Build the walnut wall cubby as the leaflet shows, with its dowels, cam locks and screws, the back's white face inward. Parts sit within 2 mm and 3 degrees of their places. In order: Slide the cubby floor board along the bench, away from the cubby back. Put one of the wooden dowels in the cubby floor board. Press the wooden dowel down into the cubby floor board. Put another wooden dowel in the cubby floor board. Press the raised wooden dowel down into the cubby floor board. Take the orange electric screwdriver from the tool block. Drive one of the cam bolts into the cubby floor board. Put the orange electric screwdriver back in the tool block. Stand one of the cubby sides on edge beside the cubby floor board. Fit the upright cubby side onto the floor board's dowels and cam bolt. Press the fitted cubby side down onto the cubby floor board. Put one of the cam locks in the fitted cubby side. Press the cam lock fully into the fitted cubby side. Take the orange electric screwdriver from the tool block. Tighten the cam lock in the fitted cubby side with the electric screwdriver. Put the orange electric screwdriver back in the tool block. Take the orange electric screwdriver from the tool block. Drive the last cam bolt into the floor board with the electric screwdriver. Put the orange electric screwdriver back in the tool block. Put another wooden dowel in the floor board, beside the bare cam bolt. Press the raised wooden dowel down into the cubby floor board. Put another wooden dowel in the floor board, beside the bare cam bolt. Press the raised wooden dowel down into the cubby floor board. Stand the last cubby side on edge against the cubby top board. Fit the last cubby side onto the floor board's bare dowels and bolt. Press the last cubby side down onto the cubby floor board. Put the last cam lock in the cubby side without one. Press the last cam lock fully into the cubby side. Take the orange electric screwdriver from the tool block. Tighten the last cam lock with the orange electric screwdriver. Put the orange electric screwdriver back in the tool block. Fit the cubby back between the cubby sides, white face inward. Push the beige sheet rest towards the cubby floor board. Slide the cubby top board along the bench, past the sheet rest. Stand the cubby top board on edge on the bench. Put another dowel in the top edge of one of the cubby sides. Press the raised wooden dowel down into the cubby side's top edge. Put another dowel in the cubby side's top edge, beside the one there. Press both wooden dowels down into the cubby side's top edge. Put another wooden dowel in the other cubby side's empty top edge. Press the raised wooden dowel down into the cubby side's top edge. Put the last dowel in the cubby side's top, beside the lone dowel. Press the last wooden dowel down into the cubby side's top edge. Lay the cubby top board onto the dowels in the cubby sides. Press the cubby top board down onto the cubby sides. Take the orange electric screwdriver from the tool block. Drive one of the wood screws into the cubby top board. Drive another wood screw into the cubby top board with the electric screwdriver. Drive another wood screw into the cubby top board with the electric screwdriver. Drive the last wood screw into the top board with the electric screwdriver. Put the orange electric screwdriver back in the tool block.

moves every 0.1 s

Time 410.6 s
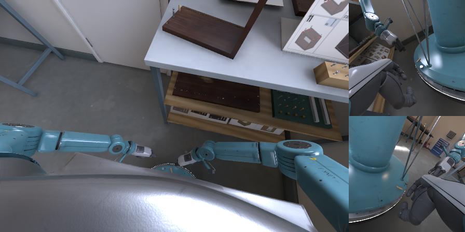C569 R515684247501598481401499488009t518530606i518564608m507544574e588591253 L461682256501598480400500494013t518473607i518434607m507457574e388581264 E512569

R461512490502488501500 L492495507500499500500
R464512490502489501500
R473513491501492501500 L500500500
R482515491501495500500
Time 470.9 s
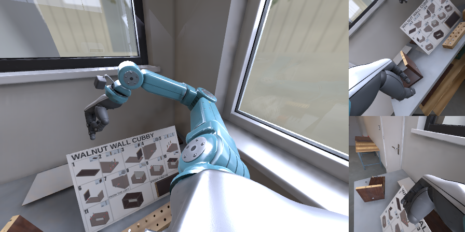C529 R437558322489586449408512539000t521544580i518546624m506544574e526545361 L403591221501600500531499405007t515469624i516437626m507456575e426580140 E425529

R497504540504517491500
R498505540503516491500i500502501
R499506540504516491500
R502506539504517490500
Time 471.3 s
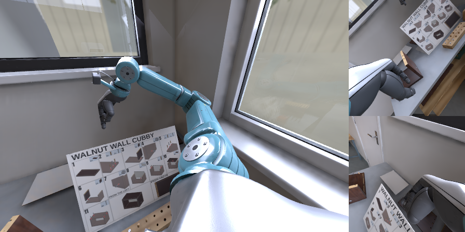C529 R435560341489590457425521562000t521544580i518547624m506544574e521549361 L403591221501600500531499405007t515469624i516437626m507456575e426580140 E425529

R505506538504517490500
R508508537504516491500
R511509537504515492500
R514510536503515492500
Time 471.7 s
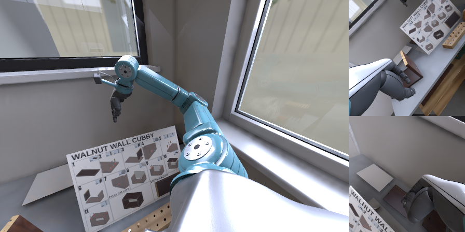C529 R439563357492593463444526579000t521544580i518547624m506544574e519550362 L403591221501600500531499405007t515469624i516437626m507456575e426580140 E425529

R516510536503515491500
R518510535504515491500
R519511535504515491500
R519511535503515491500
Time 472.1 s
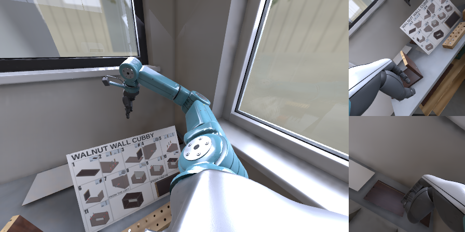C529 R446568373496595469467528590000t521544580i518547624m506544574e521549361 L403591221501600500531499405007t515469624i516437626m507456575e426580140 E425529

R519511535503515492500
R519511535503515492500
R520512535504515491500
R521516535504514491500
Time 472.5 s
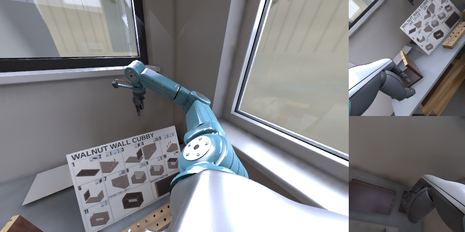C529 R454573388501596473491527596000t521544580i518547624m506544574e521549361 L403591221501600500531499405007t515469624i516437626m507456575e426580140 E425529

R522519533503514492500
R523521529503512493500
R523522525502509495500
R523524521502508496500
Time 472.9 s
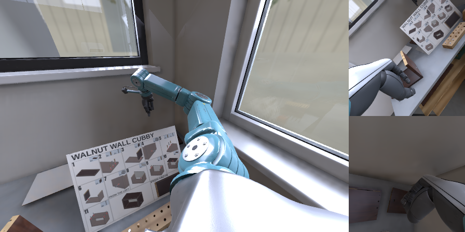C529 R464581400507597475510524596000t521544580i518547624m506544574e524548361 L403591221501600500531499405007t515469624i516437626m507456575e426580140 E425529

R523525518502507496500
R523526516502506497500
R522527515501505497500
R523527514501505497500
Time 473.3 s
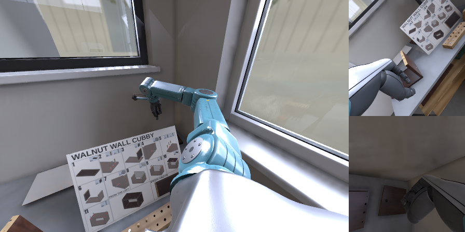C529 R473591407509597476519522596000t521544580i518547624m506544574e529545361 L403591221501600500531499405007t515469624i516437626m507456575e426580140 E425529

R523527514501505497500
R523527515502505498500
R523527515502505498500
R523527514501504497500
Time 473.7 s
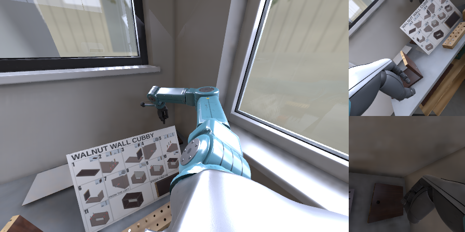C529 R483604414511597477528519594000t521544580i518547624m506544574e532543360 L403591221501600500531499405007t515469624i516437626m507456575e426580140 E425529

R522526514501504497500
R518522512501504498500
R513516508501503499500
R507509504
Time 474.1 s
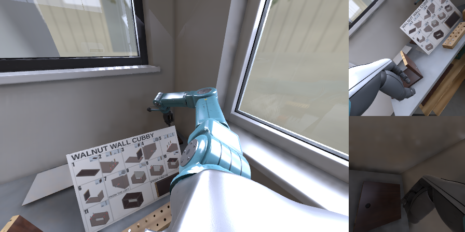C529 R491613419513597477533517593000t521544580i518547624m506544574e531544360 L403591221501600500531499405007t515469624i516437626m507456575e426580140 E425529

hold
hold
hold
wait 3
R499500499
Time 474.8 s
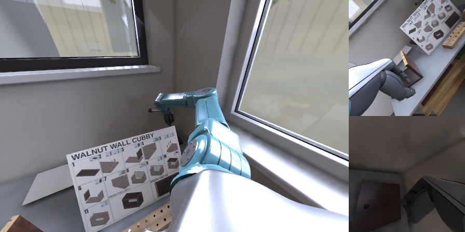C529 R492614419513597478534517593000t521544580i518547624m506544574e531544360 L403591221501600500531499405007t515469624i516437626m507456575e426580140 E425529

hold
R499499500
hold
R500500500
hold
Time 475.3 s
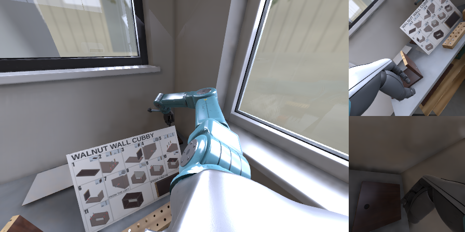C529 R492614419513597478534517593000t521544580i518547624m506544574e531544360 L403591221501600500531499405007t515469624i516437626m507456575e426580140 E425529

R503504501499498499500
R508509504498495498500
R512514506498492498500
R515517508498490498500
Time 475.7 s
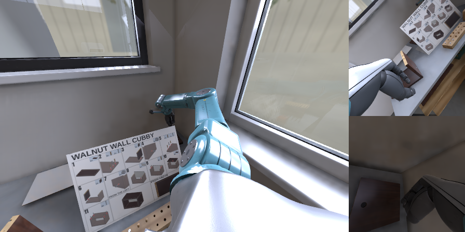C529 R494616420516596477529518594000t521544580i518547624m506544574e531544360 L403591221501600500531499405007t515469624i516437626m507456575e426580140 E425529

R516519509497489498500
R516520509497489498500
R516520508497489497500
R516519508497489497500
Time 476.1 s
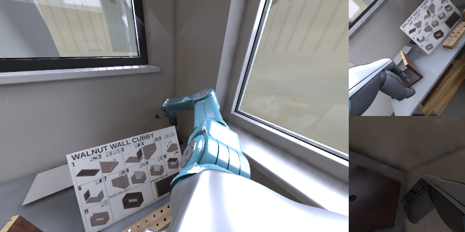C529 R502625424524594476513522597000t521544580i518547624m506544574e531546360 L403591221501600500531499405007t515469624i516437626m507456575e426580140 E425529

R516519508497489498500
R516519508497489498500
R513518507498492498500
R508516505499495499500
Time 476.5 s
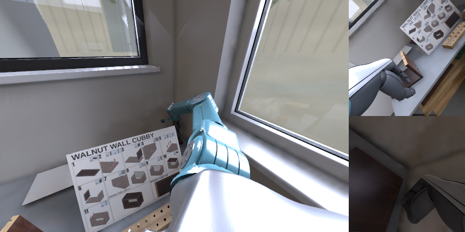C529 R508633427530592475500526597000t521544580i518547624m506544574e529550360 L403591221501600500531499405007t515469624i516437626m507456575e426580140 E425529

R503515502
R501514500
R500513500
R500512500
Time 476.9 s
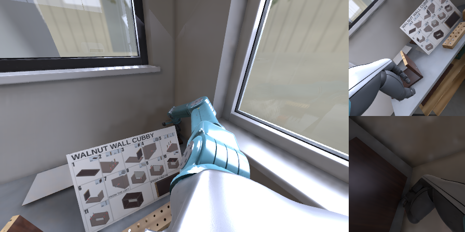C529 R509639428531592476498526596000t521544580i518547624m506544574e528555360 L403591221501600500531499405007t515469624i516437626m507456575e426580140 E425529

R500509500
hold
hold
R499500499i499501500
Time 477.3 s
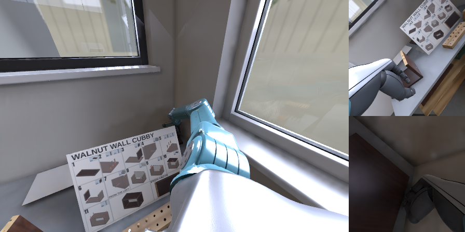C529 R509641428531592476498526596000t521544580i518547624m506544574e527556360 L403591221501600500531499405007t515469624i516437626m507456575e426580140 E425529

R496500498501499502500
R493500497503499504500
R491499496504500505500
R490499494503500505500
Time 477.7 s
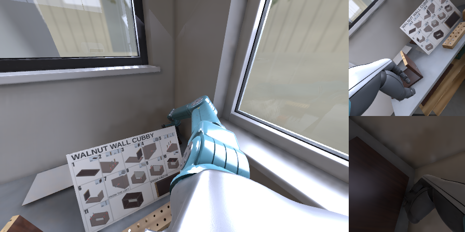C529 R506641427526594480496522597000t521544580i517546624m506544574e529553360 L403591221501600500531499405007t515469624i516437626m507456575e426580140 E425529

R490499494503500505500
R490500495503500506500i499503501
R491500495504500506500
R490500494503500506500i499503501
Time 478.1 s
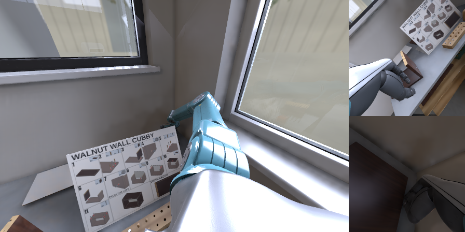C529 R502641425519597484494517598000t521544580i517548624m506544574e531549360 L403591221501600500531499405007t515469624i516437626m507456575e426580140 E425529

R490499495503500505500
R490500495503500505500
R490500495504500506500
R491500494503500506500
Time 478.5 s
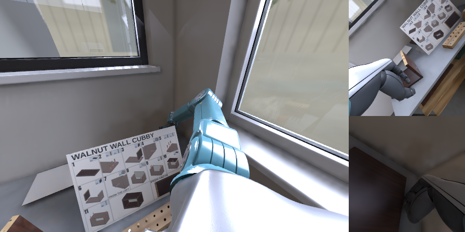C529 R497641422510599489493511599000t521544580i517550625m506544574e532546360 L403591221501600500531499405007t515469624i516437626m507456575e426580140 E425529

R492500495502500504500i500499500
R494500496502500503500
R494500497502500504500
R494500497502500504500i500498499
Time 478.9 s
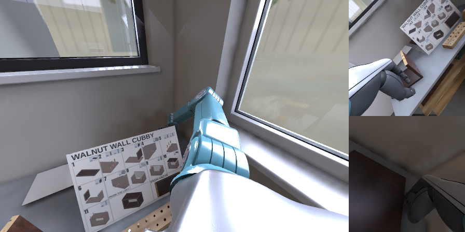C529 R494641421505600492493508599000t521544580i517551625m506544574e533544360 L403591221501600500531499405007t515469624i516437626m507456575e426580140 E425529

R494500497502500503500i500498499
R495500497501500502500
R497500498501500501500i500497499
Ri501496499
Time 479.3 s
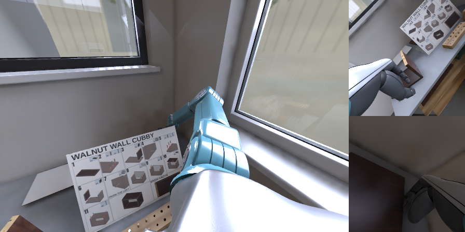C529 R493641420502600494493506600000t521544580i517551625m506544574e533544360 L403591221501600500531499405007t515469624i516437626m507456575e426580140 E425529

hold
hold
Ri501496499
Ri500495498
hold
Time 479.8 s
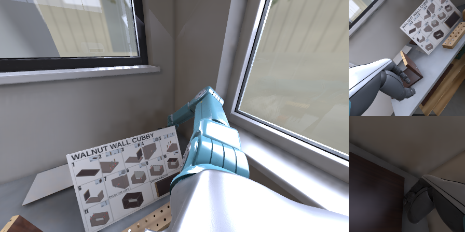C529 R493641420502600494493506600000t521544580i517548624m506544574e533544360 L403591221501600500531499405007t515469624i516437626m507456575e426580140 E425529

Ri501495498
Ri500497499
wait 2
R499496500500500499500i501496498
R497492500499500497500i501496499
R495486499500500496500
